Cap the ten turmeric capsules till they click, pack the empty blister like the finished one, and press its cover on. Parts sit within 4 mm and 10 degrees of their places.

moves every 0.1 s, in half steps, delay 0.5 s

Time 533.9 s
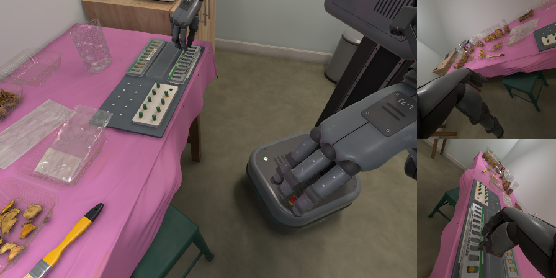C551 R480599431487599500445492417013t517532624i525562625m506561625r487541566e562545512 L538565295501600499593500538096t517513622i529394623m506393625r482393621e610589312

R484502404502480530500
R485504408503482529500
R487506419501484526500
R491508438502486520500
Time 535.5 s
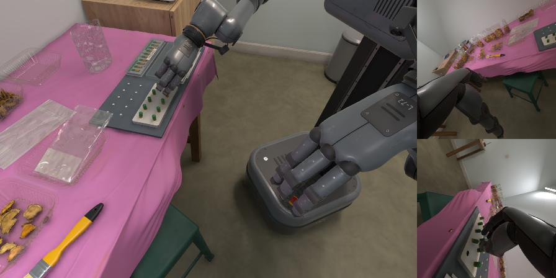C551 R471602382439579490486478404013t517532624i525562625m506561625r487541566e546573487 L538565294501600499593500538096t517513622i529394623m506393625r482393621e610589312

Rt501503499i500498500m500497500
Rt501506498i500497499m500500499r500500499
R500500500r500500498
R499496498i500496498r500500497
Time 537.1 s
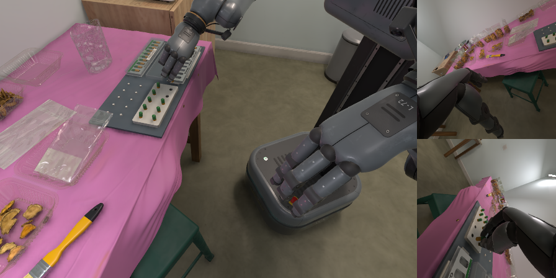C551 R474599399453588496473481406002t516538624i525558625m506555624r487541563e550563499 L538565295501600499593500538096t517513622i529394623m506393625r482393621e610589312

R516504599501518470500
R514506593501516473500e538454520
R512510572500512478500e529480509
R507512549500510486500e518492505
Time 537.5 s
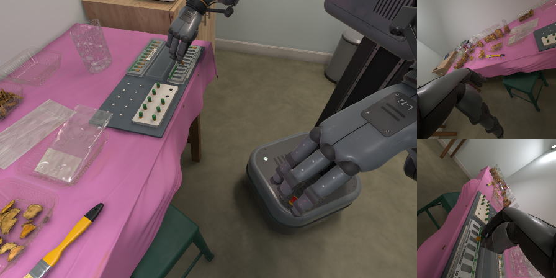C551 R479599422474597499456487411002t516538624i525558625m506555624r487541563e559545512 L538565295501600499593500538096t517513622i529394623m506393625r482393621e610590312

R501510526
R500510510
hold
hold
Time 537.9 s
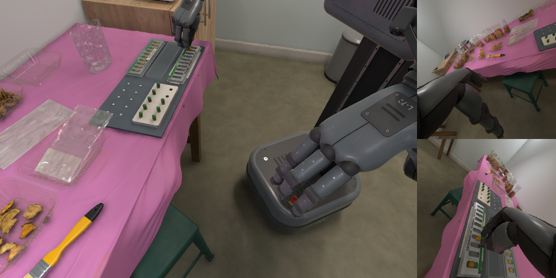C551 R483601441493600500445496416002t516538624i525558625m506555624r487541563e566534516 L538564295501600499593500538096t517513622i529394623m506393625r482393621e610590312

hold
R499508498t502504499
R497514500t502503499i500497499
R497512500t501501500i500499500
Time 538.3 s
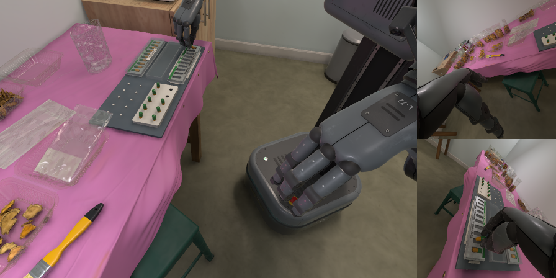C551 R483603445496600500443498418002t516538624i525558625m506555624r487541563e567534516 L538565295501600499593500538096t517513622i529394623m506393625r482393621e610590312

R498508501t499500500i500501500
R500504500t499499500i500501500m500502500
Rt500498500i500502500m500503500
R500496497t500497500i500503500m500504500
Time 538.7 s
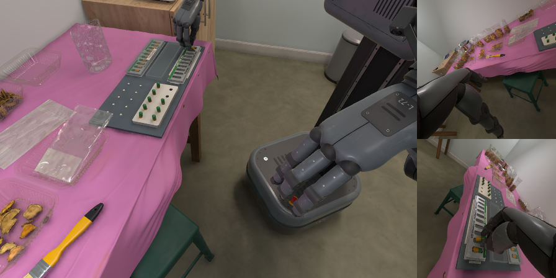C551 R483604444496600501443498418002t516537624i525558625m506555624r487541563e567534516 L538565295501600499593500538096t517513622i529394623m506393625r482393621e610590312

R500492497t500496500i500504500m500504500
R499486488500498503500t501496500i500502500r500500502
R496482473500496507500i500499500m500503501r500500503
R491478445502492513500t501499500i500499500
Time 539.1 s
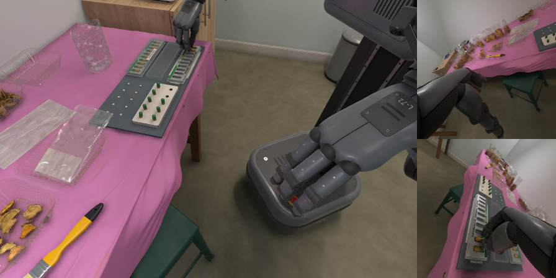C551 R483605444496600500443498418005t515536624i525560625m506556624r487541563e566535516 L538564295501600499593500538096t517513622i529394623m506393625r482393621e610590312

R485478420502488520500r500500502
R483484407500486524500
R484490401499484527500
R485496398499484527500
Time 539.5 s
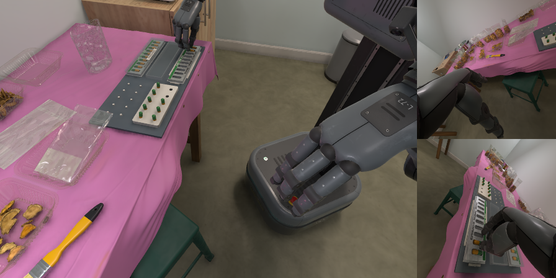C551 R482602442494600500444497417013t516532624i525563625m506560624r487540564e566535516 L538564295501600499593500538096t517513622i529394623m506393625r482393621e610590312

R484500397501484526500
R483500399501484526500
R483500399499484527500
R483500399498484526500
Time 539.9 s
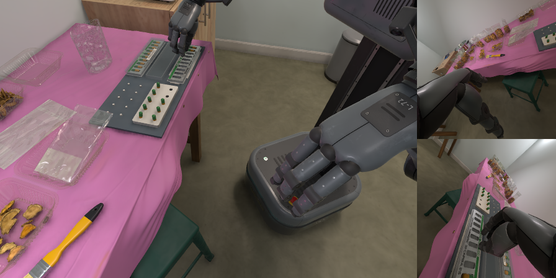C551 R478599423477597500454490412014t516532624i525562625m506561625r487540566e557542512 L538565294501600499593500538096t517513622i529394623m506393625r482393621e610590312

R484502401500486524500
R485504405500486524500
R485506415499486523500
R490508436500490517500
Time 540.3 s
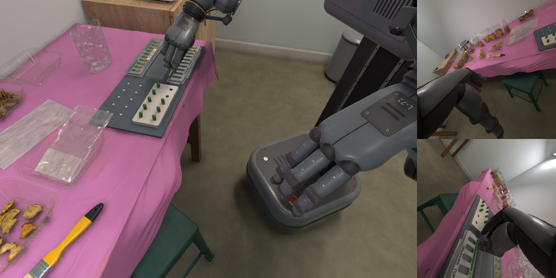C551 R474599401458591498468483407014t516532624i525562625m506561625r487540566e547559500 L538565295501600499593500538096t517513622i529394623m506393625r482393621e610590312

R494508460501494512500
R496508481499496506500
R498506494
R500506500
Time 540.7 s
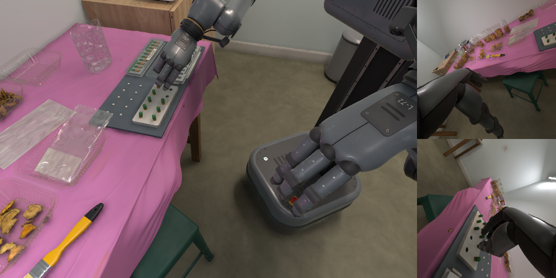C551 R470599380443582492482479404014t516532624i525562625m506561625r487540566e541571486 L538565294501600499593500538096t517513622i529394623m506393625r482393621e610590312

R500504503500500500500
hold
hold
hold
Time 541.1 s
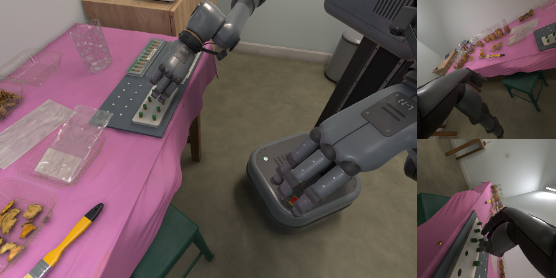C551 R469600374439579491486478404014t516532624i525562625m506561625r487540566e540574481 L538565294501600499593500538096t517513622i529394623m506393625r482393621e610590312

R501514502
R502526503t500505500i500496500m500497500
R501522502t500507500i499494500m500495500
R500512500t500507500i499494500m500495500
R500506500t500507500i499493500m500495500
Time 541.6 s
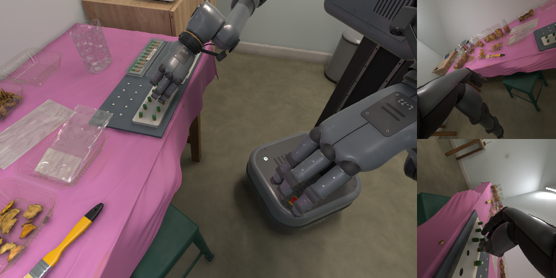C551 R469601374439579491486478404014t517532624i525562625m506561625r487540566e540574481 L538565295501600499593500538096t517513622i529394623m506393625r482393621e610590312

Rt501501499i500498499m500495500
Rt501505498i500495498m500499499
Rt502507498i500495498m500500499r500500499
R500498500r500500498
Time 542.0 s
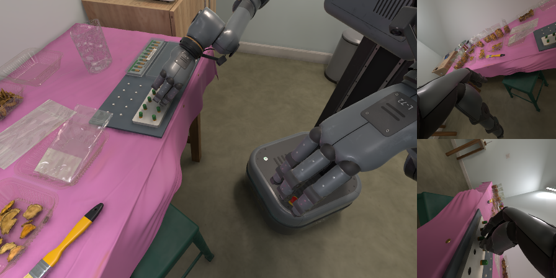C551 R469605375439579491486478404005t516536624i524558626m506557625r487540566e542575481 L538565295501600499593500538096t517513622i529394623m506393625r482393621e610590312

R500496500r500500497
R500488500
R500480503
R502476510500502497500
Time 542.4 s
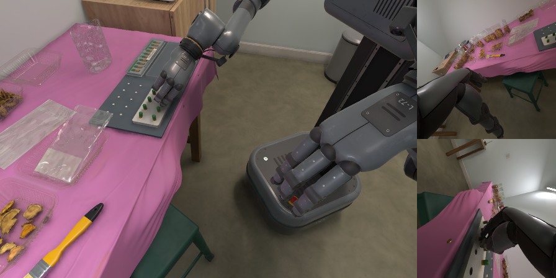C551 R469605375439579491486478404002t516537624i524558626m506554624r487540566e542575481 L538565295501600499593500538096t517513622i529394623m506393625r482393621e610590312

R506476525500504493500
R508482550499508484500
R512488572500512476500
R515492585499514471500
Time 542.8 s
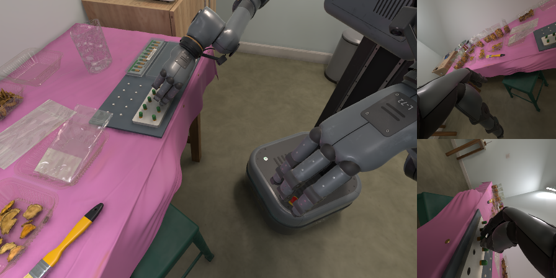C551 R469603375439579491486478404002t516538624i525559626m506554624r487540563e541575482 L538565294501600499593500538096t517513622i529394623m506393625r482393621e610590312

R516496589498514470500e525448560
R514498590498516470500
R514500593500516468500
R514500593500514468500
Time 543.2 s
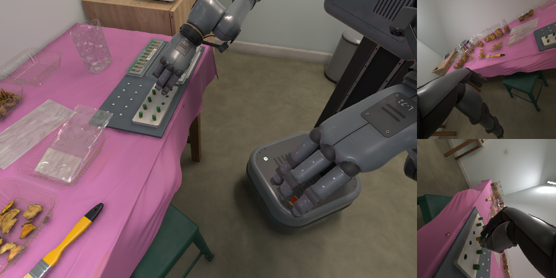C551 R471599385448585494478479405002t516538624i525559626m506554624r487540563e542568490 L538565294501600499593500538096t517513622i529394623m506393625r482393621e610590312

R514500593498514470500
R513500591499516471500
R514502590501516470500
R513504588501514470500
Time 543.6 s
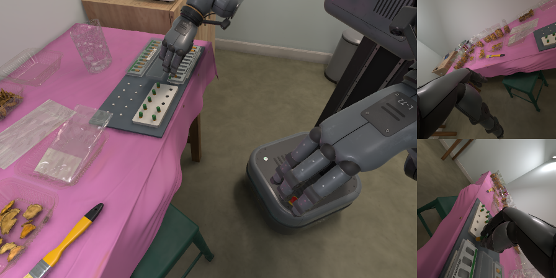C551 R475599405468595497463485408002t516538624i525559626m506554624r487540563e548555503 L538565295501600499593500538096t517513622i529394623m506393625r482393621e610589312

R513508581501512473500
R510510564500510478500
R507512541500508486500
R502510520
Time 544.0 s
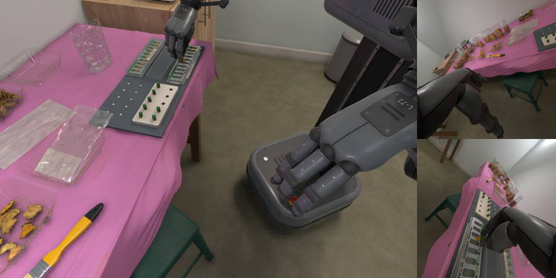C551 R479599425490599499450494413002t516538624i525559626m506554624r487540563e554538512 L538565295501600499593500538096t517513622i529394623m506393625r482393621e610589312

R500510507
hold
hold
hold
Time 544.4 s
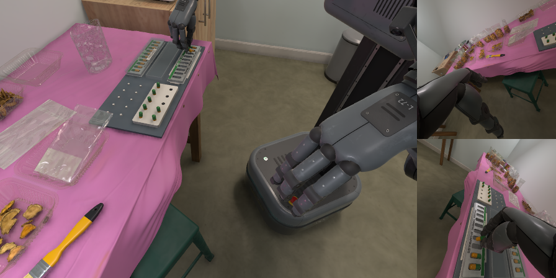C551 R482601439506600498443501418002t516538624i525559626m506554624r487540563e559531515 L538564295501600499593500538096t517513622i529394623m506393625r482393621e610589312

hold
hold
R500506503500510500500
R500512503500518500500t501503499i500495498r500500499
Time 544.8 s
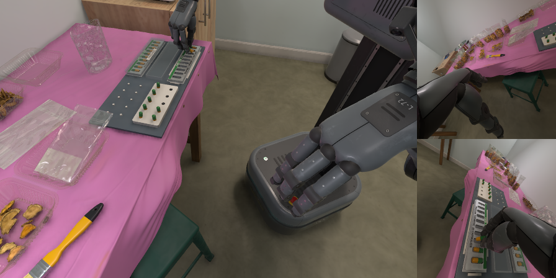C551 R482603440506600498443502418002t516538624i525559626m506554624r487540563e559531515 L538565295501600499593500538096t517513622i529394623m506393625r482393621e610589312

R501514502500514500500t500501500i500498500
R501510502t500499500i500501500r500500501
R500504500t500499500i500502500m500502500r500500501
R499498498t500498500i500502500m500503500
R500496500t500498500i500503500m500504500
R500492497t501494499i500505499m500506500
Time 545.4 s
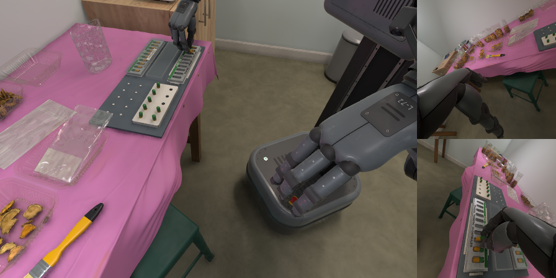C551 R482604440506600498437502422002t516537624i524558626m506554624r487540563e560532515 L538565295501600499593500538096t517513622i529394623m506393625r482393621e610589312

R498488487500498503500t501495499i500502499r500500502
R495480472501494509500t501497499
R492478442501490516500i500499500m500501501r500500502
R488480416502486523500t500501500i500498500r500500502
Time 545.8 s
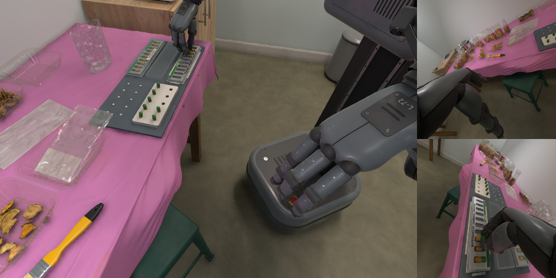C551 R482605440506600498436502423006t515536625i525561626m506556624r487540563e560533515 L538565295501600499593500538096t517513622i529394623m506393625r482393621e610589312

R484484401502484528500
R483490395502482530500e460580464
R483494395502480530500e461590454
R483498395502480530500
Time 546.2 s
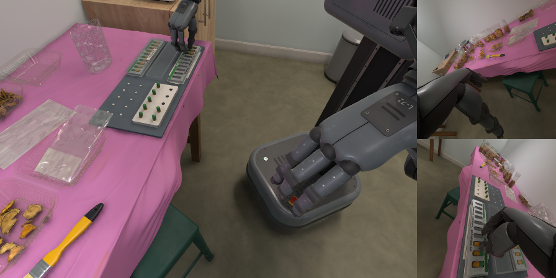C551 R481602436502600499438500421015t516531623i525563625m506562624r487540565e558533514 L538564295501600499593500538096t517513622i529394623m506393625r482393621e610589312

R482500393500482532500
R483500395500482532500
R484502397503480532500
R484502397503480532500
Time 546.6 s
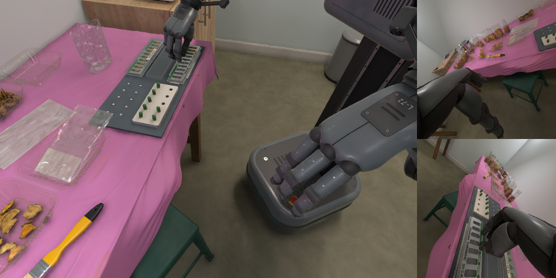C551 R477599414482598499450490414013t516532624i525562625m506562625r487540567e548548506 L538564295501600499593500538096t517513622i529394623m506393625r482393621e610590312

R483504402501482529500
R484508414501484526500
R487510436502488520500
R491512460500492514500
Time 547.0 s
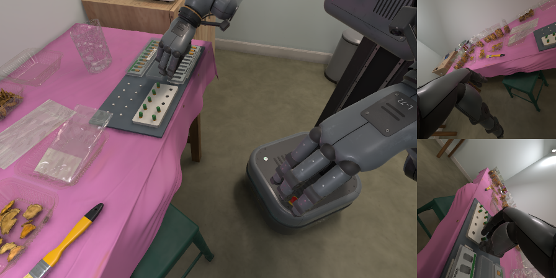C551 R472598391460591497466482408013t516532624i525562625m506562625r487540567e540564492 L538564295501600499593500538096t517513622i529394623m506393625r482393621e610590312

R495510482
R498508497
hold
hold
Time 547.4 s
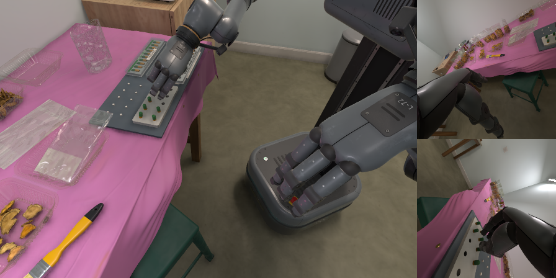C551 R468599371442581492483478404013t516532624i525562625m506562625r487540567e534572478 L538565294501600499593500538096t517513622i529394623m506393625r482393621e610590312

hold
R500500500
R500504500
R501516502
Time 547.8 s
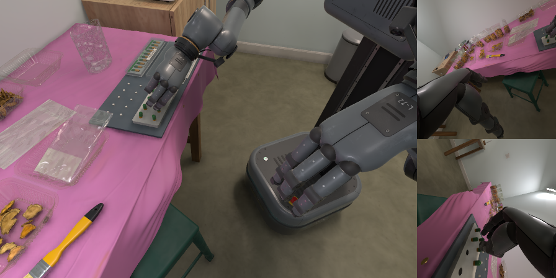C551 R467601367439579491486478404013t516532624i525562625m506562625r487540567e535574476 L538565295501600499593500538096t517513622i529394623m506393625r482393621e610590312

R501526502t500503500i500496500m500497500
R500522500t500505500i499493500m500495500
R502512499m500494500
Rt500505500i499493499m500494500
Rt501500500i500498499m500494500
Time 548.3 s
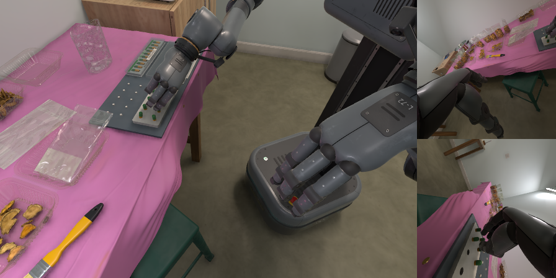C551 R467602367439579491486478404013t516532624i525562625m506562625r487540567e535574476 L538565295501600499593500538096t517513622i529394623m506393625r482393621e610590312

Rt501503499i500495498m500499499
Rt502505498r500500498
Rr500500497
R498496501t501504499
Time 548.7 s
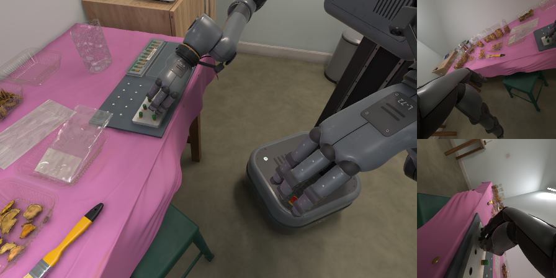C551 R467605367439579491486477404005t516535624i524557626m506556625r487540567e536575475 L538565295501600499593500538096t517513622i529394623m506393625r482393621e610590312

R500488500r500500497
R501480502
R504476512500500497500
R504474527499504491500
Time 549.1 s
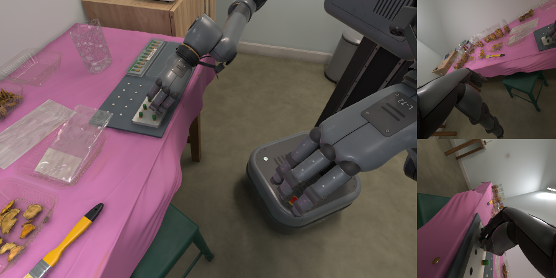C551 R467605367439579491486478404003t516536624i524557625m506554624r487540565e536575475 L538565294501600499593500538096t517513622i529394623m506393625r482393621e610590312

R508480553500508483500
R514488576500512476500
R516494589499514471500
R517496593498516470500
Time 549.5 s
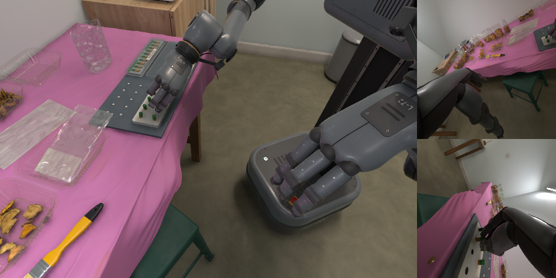C551 R467602368440579491486478404004t516535624i524556625m506555624r487540562e535574477 L538565294501600499593500538096t517513622i529394623m506393625r482393621e610590312

R515498595498516470500
R515500595498516470500
R514500597500516468500
R516500599500514468500
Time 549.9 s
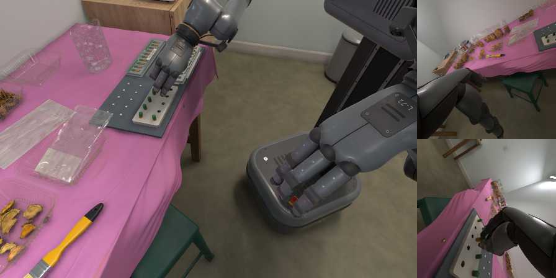C551 R470599383453588495474480405004t516535624i524556625m506555624r487540562e538566488 L538565295501600499593500538096t517513622i529394623m506393625r482393621e610590312

R514500597500514468500
R516500596501516470500
R514504593499516471500
R514508586498514472500
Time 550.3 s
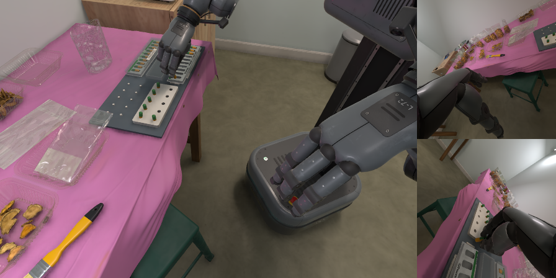C551 R474599404474597498459487410004t516535624i524556625m506555624r487540562e544552503 L538565295501600499593500538096t517513622i529394623m506393625r482393621e610590312

R511510565500510478500
R507512541500506486500
R502510520
R500508507
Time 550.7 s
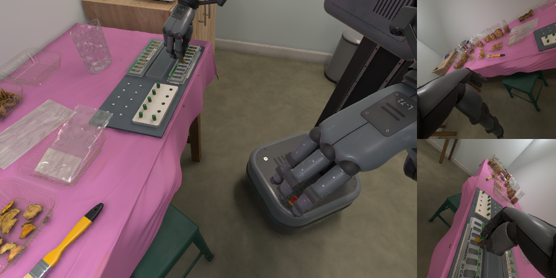C551 R479600425495600499447496415004t516535624i524556625m506555624r487540562e550532512 L538565295501600499593500538096t517513622i529394623m506393625r482393621e610590312

R500506500502500499500
hold
hold
hold
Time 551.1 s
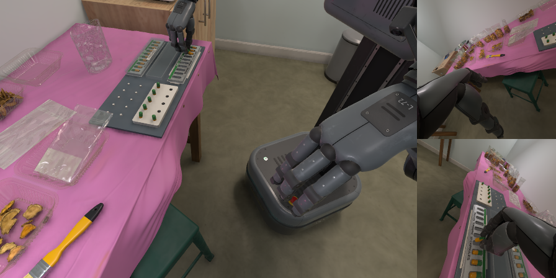C551 R481602435506600497443501418004t516535624i524556625m506555624r487540562e553525513 L538565295501600499593500538096t517513622i529394623m506393625r482393621e610590312

hold
hold
hold
hold
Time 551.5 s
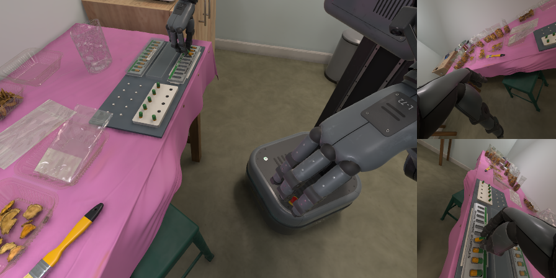C551 R480603435507600498443502418004t516535624i524556625m506555624r487540562e553525513 L538565295501600499593500538096t517513622i529394623m506393625r482393621e610590312

hold
hold
hold
hold
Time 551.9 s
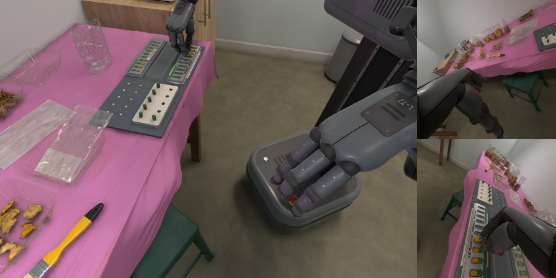C551 R481603435507600498443502418004t516535624i524556625m506555624r487540562e553526513 L538565295501600499593500538096t517513622i529394623m506393625r482393621e610590312

R500506500500492500500
R498512501500484500500
R498512501500486500500t501500500i500501500m500501500r500500501
R500510500t501497500i500505500m500505500r500500503
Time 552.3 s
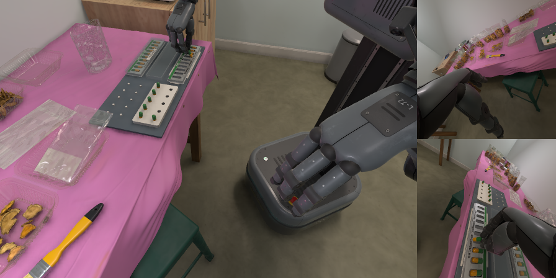C551 R480603435507600498443502418000t516537623i524554624m506555624r487540562e553525513 L538565295501600499593500538096t517513622i529394623m506393625r482393621e610590312

Rt501495500i501507500m500507500r500500504
R502500499i501507500
R499494498i500504500r500500502
R500492497
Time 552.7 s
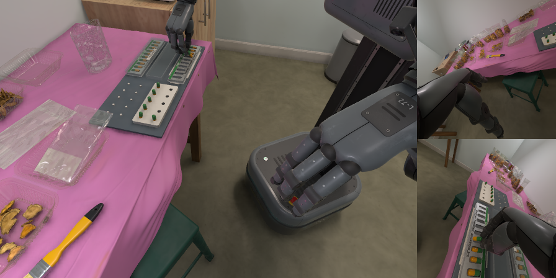C551 R480604435507600498450502414001t516537623i524554624m506555624r487540562e552527512 L538565295501600499593500538096t517513622i529394623m506393625r482393621e610590312

R499488488500498503500
R497484475500498507500
R492480450500494514500
R487480426500492522500
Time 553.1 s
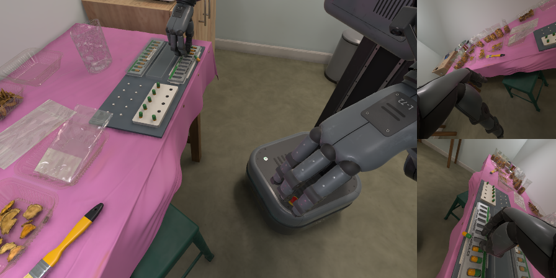C551 R480604435507600499450502413012t517533623i525561624m506561624r487540566e552528512 L538565295501600499593500538096t517513622i529394623m506393625r482393621e610590312

R485486413500490524500
R485490405499490527500
R485494405499490527500
R485498405499490527500
